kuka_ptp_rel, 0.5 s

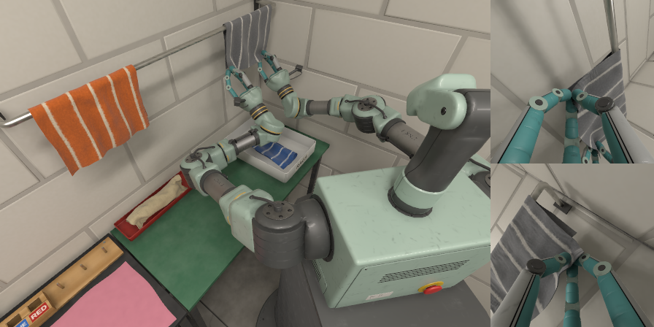R joints 88 -5 -120 43 -33 -68 -1, 787 98 1184, 73 38 56, 50 25 -83, 1, tips 0 -11 148, 6 4 149, -7 4 148. L joints 68 31 -77 101 -15 -116 -60, 653 234 1199, 71 43 56, -48 -29 83, 2, tips 0 8 149, 9 -5 148, -6 -5 150. Torso joints 350. Base. Camera -196 307 1625, 69 -9 -72, -15 -99 -3

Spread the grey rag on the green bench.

R: PTP_REL {A1 0.14, A2 0.45, A3 0.15, A4 0.87, A5 0.14, A6 -0.29, A7 -0.30}
R: GRIP(50.5)
R: SET_thumb({thumb_x 0.0, thumb_y 31.7, thumb_z -23.9})
R: SET_index({index_x -33.2, index_y -19.3, index_z -39.2})
R: SET_middle({middle_x 37.3, middle_y -21.2, middle_z -39.5})
L: PTP_REL {A1 -0.06, A2 -0.09, A3 0.06, A4 0.17, A5 0.01, A6 -0.16, A7 -0.15}
L: GRIP(21.8)
L: SET_thumb({thumb_x 0.0, thumb_y -22.7, thumb_z -16.5})
L: SET_index({index_x -26.8, index_y 16.0, index_z -26.0})
L: SET_middle({middle_x 26.5, middle_y 15.5, middle_z -25.8})
